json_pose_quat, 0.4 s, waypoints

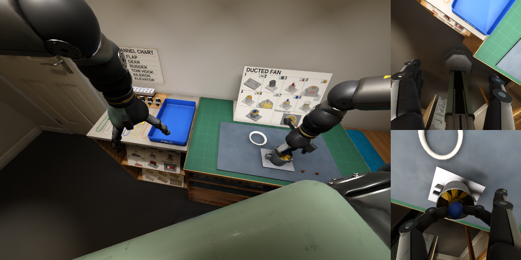R 291 -479 938, 0 0 -100, 0 -100 0, 21, tips 0 -21 128, 23 83 144, 0 18 131, -23 84 142. L 405 68 1121, 0 0 -100, 0 -100 0, 126, tips 0 76 145, 23 -74 147, 0 -74 147, -23 -74 147. Base. Camera 126 -23 1470, 59 -17 -79, -28 -96 0
{"right": {"position": [0.291, -0.479, 0.938], "rotation": [0.001, -1.000, -0.002, -0.001], "gripper": 0.021, "thumb": [0.000, -0.021, 0.128], "index": [0.023, 0.083, 0.144], "middle": [0.000, 0.018, 0.131], "ring": [-0.023, 0.084, 0.142]}, "left": {"position": [0.405, 0.068, 1.121], "rotation": [0.001, -1.000, 0.000, 0.002], "gripper": 0.126, "thumb": [0.000, 0.076, 0.145], "index": [0.023, -0.074, 0.147], "middle": [0.000, -0.074, 0.147], "ring": [-0.023, -0.074, 0.147]}, "base": [0.000, 0.000, 0.000]}

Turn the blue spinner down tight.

{"right": {"position": [0.290, -0.478, 0.938], "rotation": [0.002, -0.919, 0.393, -0.001], "gripper": 0.006, "thumb": [0.000, -0.014, 0.126], "index": [0.023, 0.088, 0.140], "middle": [0.000, 0.008, 0.126], "ring": [-0.023, 0.080, 0.144]}, "left": {"position": [0.405, 0.067, 1.121], "rotation": [0.002, -1.000, 0.000, 0.001]}}
